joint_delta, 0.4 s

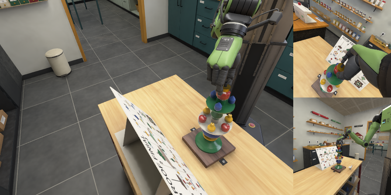R joints 17 9 111 -91 30, 553 -212 1083, 8 16 -98, 89 -45 0, 22, tips 15 21 124, 15 73 125, 7 44 74, -10 40 66. Torso joints 890. Camera 975 -286 1403, -68 -28 -67, -31 95 -8

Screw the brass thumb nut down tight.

R518485486489317501t499500501i500499499m500500500r500500500
